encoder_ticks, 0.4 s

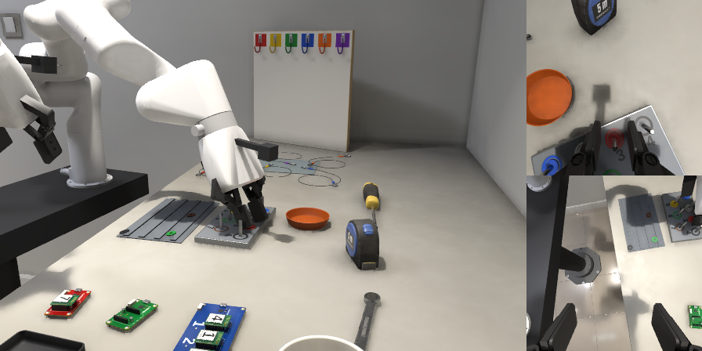R joints 26 -12 -18 129 24 64 -92, 452 -190 188, -6 43 -90, 100 1 -6, 89. L joints 58 46 -40 95 46 25 -19, 698 48 42, 45 -12 -88, -27 -96 0, 34. Camera 1025 -657 336, -38 88 -28, 92 39 0
2346,1908,1844,3514,2325,2781,998,89,2712,2567,1597,3125,2569,2338,1831,34

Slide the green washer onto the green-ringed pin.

2345,1907,1844,3515,2325,2781,998,89,2784,2530,1538,3164,2532,2336,1907,34
